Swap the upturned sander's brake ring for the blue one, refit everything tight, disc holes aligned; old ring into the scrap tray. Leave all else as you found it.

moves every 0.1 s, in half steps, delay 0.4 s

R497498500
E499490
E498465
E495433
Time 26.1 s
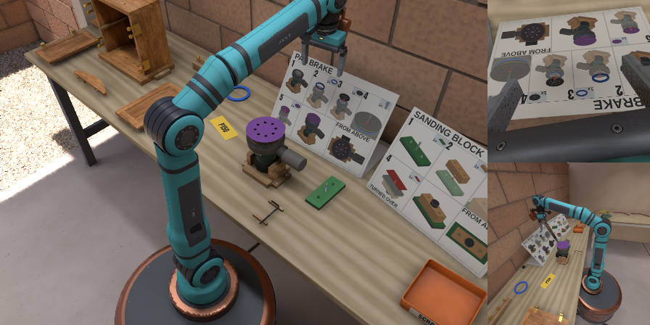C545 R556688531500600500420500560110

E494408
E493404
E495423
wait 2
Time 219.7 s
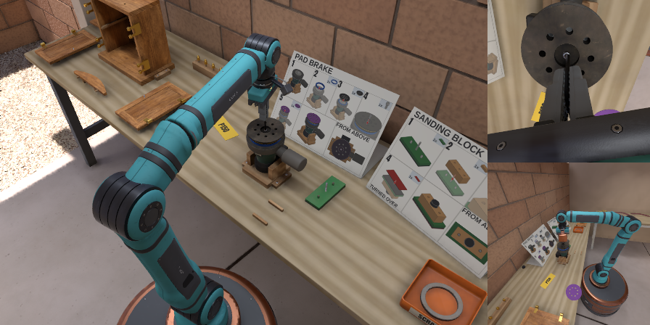C545 R510713505500600501474501404005

R498508500
R498508498498498500500
hold
hold
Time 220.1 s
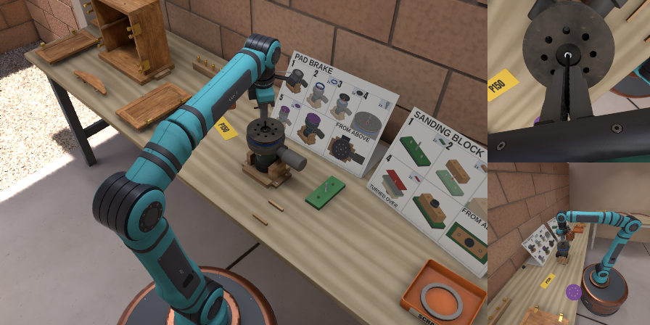C545 R510713505500600501517501401005

hold
R500500500500534500500
R500500502500568500500
R500500502500596500500
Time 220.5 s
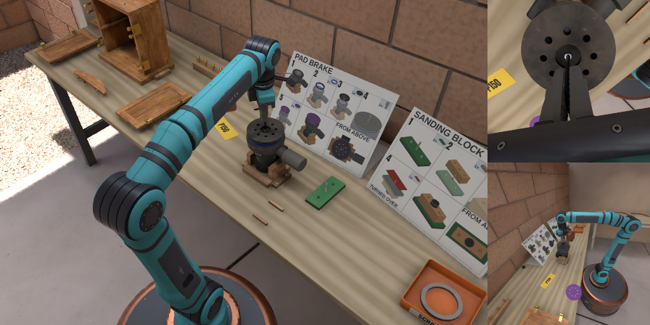C545 R510714505500600500518500402005

R500500502502608500500
R500500502502612500500
R500500502502608500500
R500500500502580499500
R500500500
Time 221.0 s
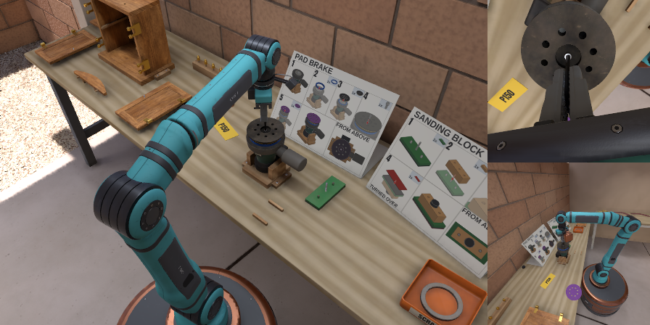C545 R510714506500600500485500401005

R499500498502520499500
hold
hold
hold
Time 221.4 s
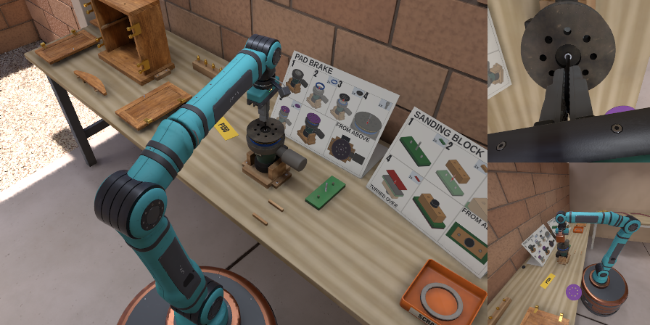C545 R510714506500600500438500422005

R500500500500522500500
R500500500500544500500
R500500500500562500500
R500500500500566500500
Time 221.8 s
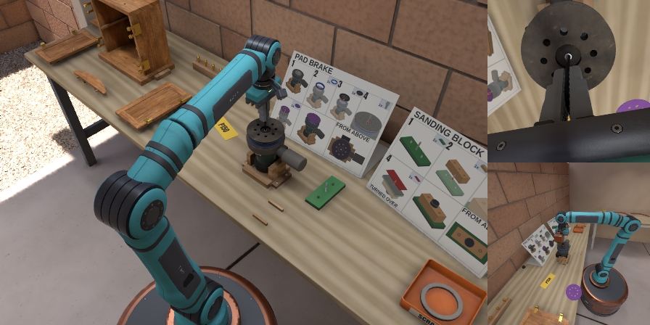C545 R511714506500600501434501425005

R500500500500552500500
hold
hold
hold
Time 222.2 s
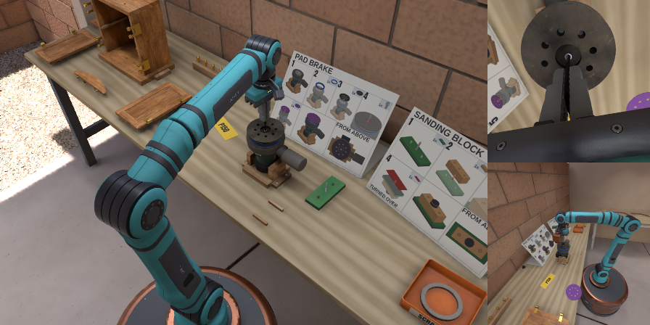C545 R511714506500600500420500440005

hold
hold
R499498497500484500500
R497498496500470500500
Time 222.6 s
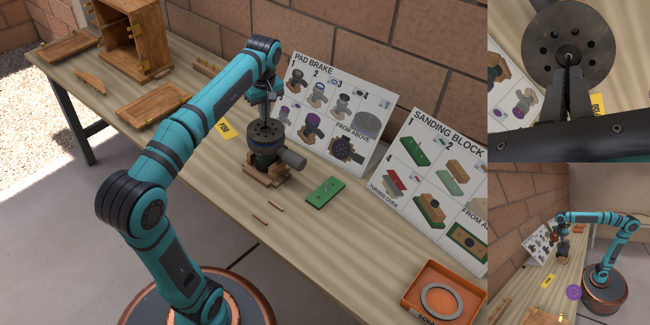C545 R511714506500600501411501455005

R497498496500468500500
hold
hold
R498498499500496500500
hold
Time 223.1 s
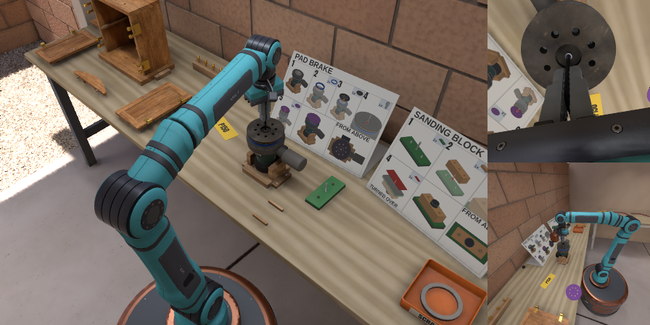C545 R511714506500600501415500447005

hold
R498498499500500500513
hold
hold
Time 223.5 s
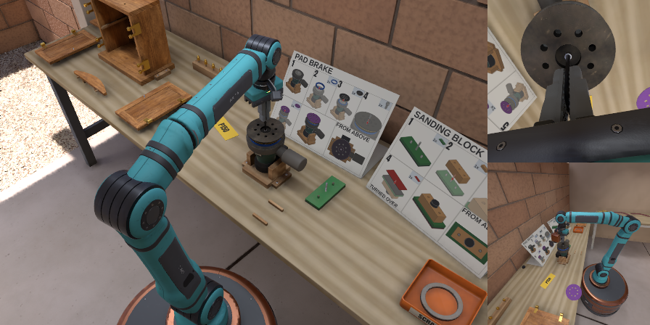C545 R511714506500600500419500442005

hold
R500494497
R500470497
R499440494500498497500
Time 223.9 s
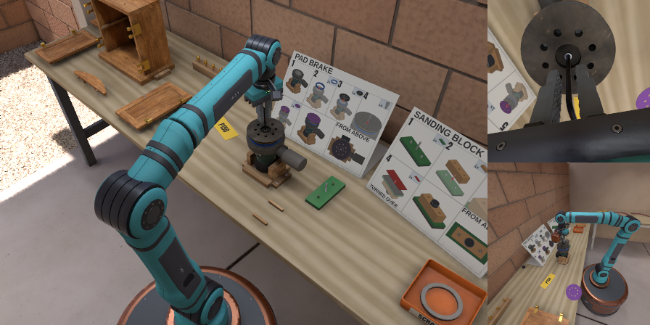C545 R511714506500600500419500442018

R493410483497496488500
R485400467492492477500
R472414440486486455500
R464440418482480437500
R465470417483474421500
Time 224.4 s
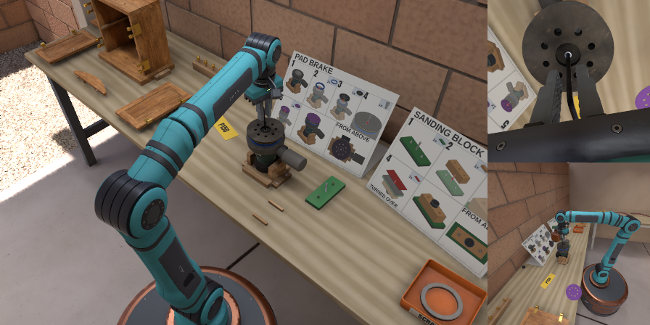C545 R511709506501600500419501441018

R474490431484468413503
R490512464485464410500
R503526492486458411504
R508534509485452412500
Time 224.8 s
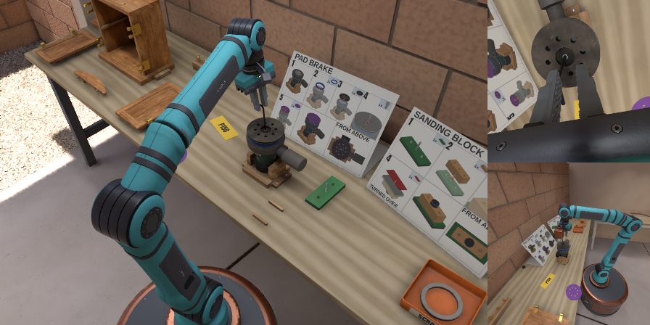C545 R507697497524597494425514435018

R508534519483448415504
R506534520480444420500
R502534523477440423504
R499532523474436426500
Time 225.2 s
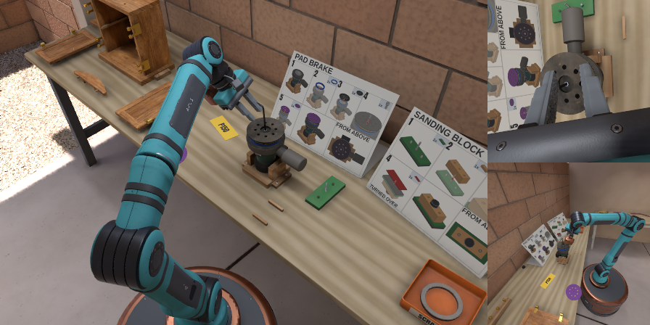C545 R505699491567574496452538421025

R497534525472434429503
R494532524471434431500
R493534523471436435500
R491530520471442445500
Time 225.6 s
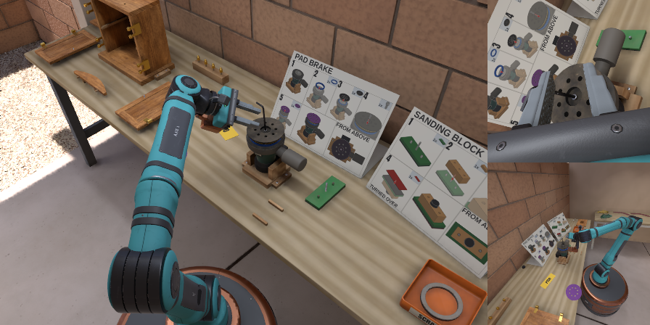C545 R506705495591540513496540409033

R493528519473450453500
R505518522480464468500
R520512525488478481503
R522506521494490491500
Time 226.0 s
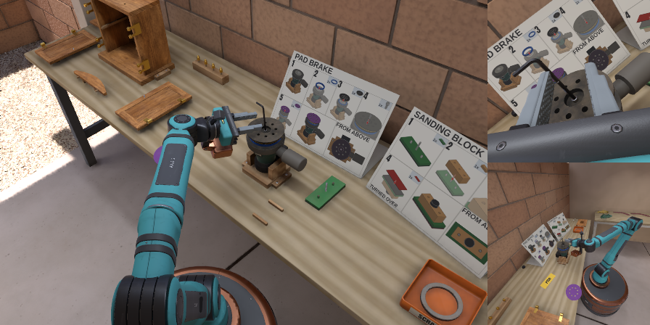C545 R506710498590510542539519410036

hold
R507500505
R502498501
hold
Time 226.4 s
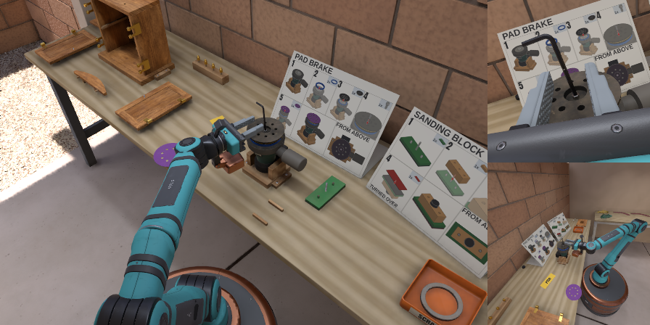C545 R507713502582500558558501418039

hold
hold
hold
R510498507
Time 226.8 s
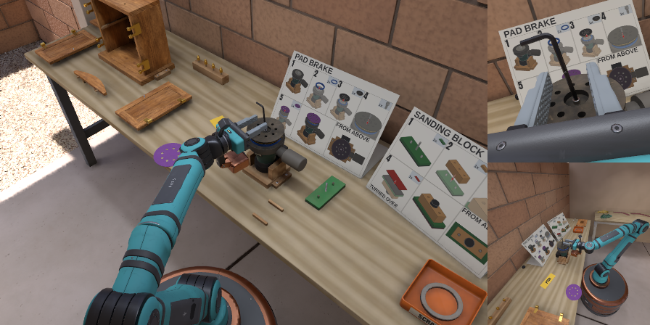C545 R508713503581500558558500419039

R518498516
R526498521
R528498523500502500500
R520498517
R511498508
hold
R500498500500500500461
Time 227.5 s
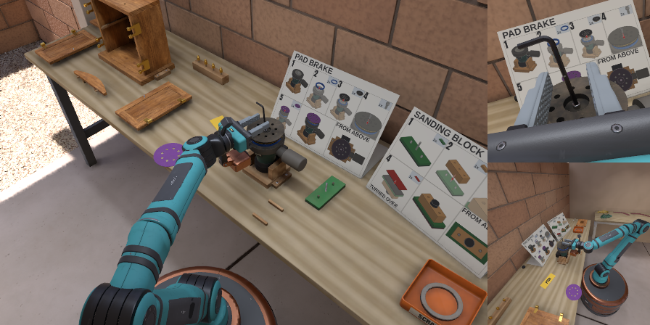C545 R511713505581500558558500419039

hold
hold
hold
hold
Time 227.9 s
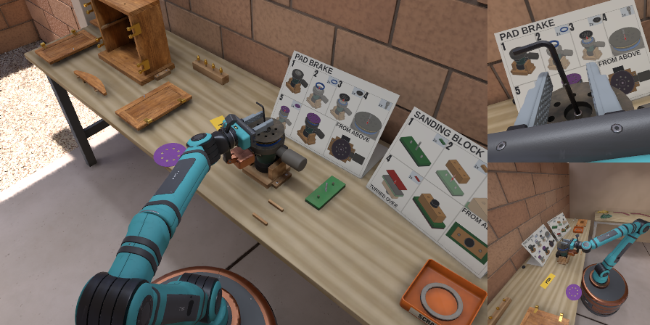C545 R513713507582500558558501418037

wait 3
R499500502
hold
hold
R499488502
R497476500
R500466497503502502500
R500468493508504506500
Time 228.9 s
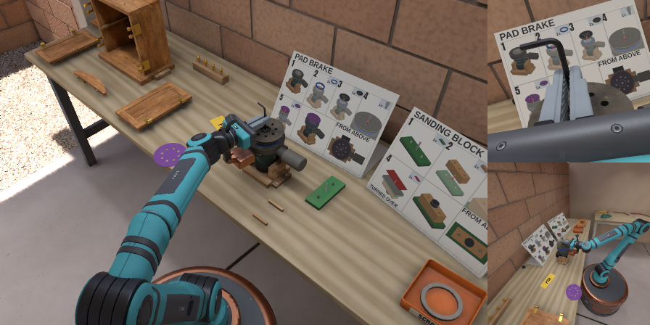C545 R513713507582500558558500418005

R502478484518508515500
R503488475530512523500
R506498463544518535500
R507506452555524543500
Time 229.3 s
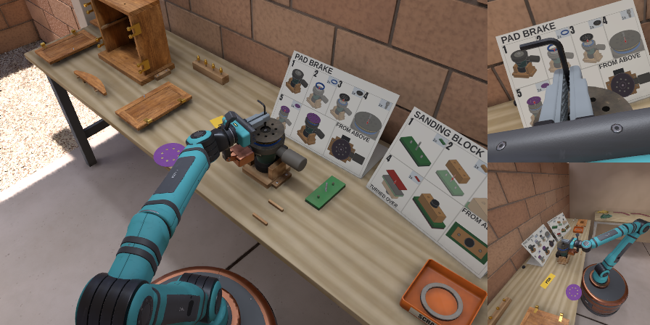C545 R513710507582500557557502418005

R509508444565528550500
R509510441571532553500
R509510439574534552500
R509512441576536550500
